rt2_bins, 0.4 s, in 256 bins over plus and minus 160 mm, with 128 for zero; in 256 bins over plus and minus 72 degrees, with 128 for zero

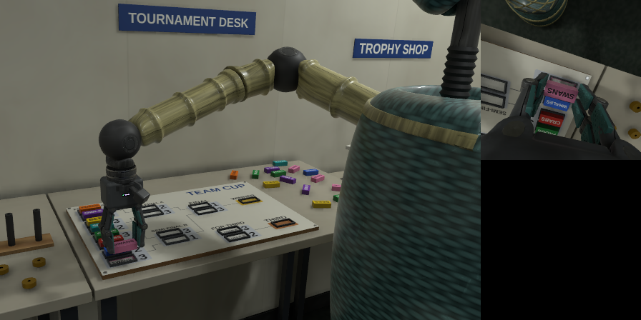R 598 286 56, 0 -1 -100, 17 98 -1, 55. Base. Camera -266 729 545, 71 -64 -29, -66 -75 5

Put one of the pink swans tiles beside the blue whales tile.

0 129 130 124 128 128 127 154 128 128 128
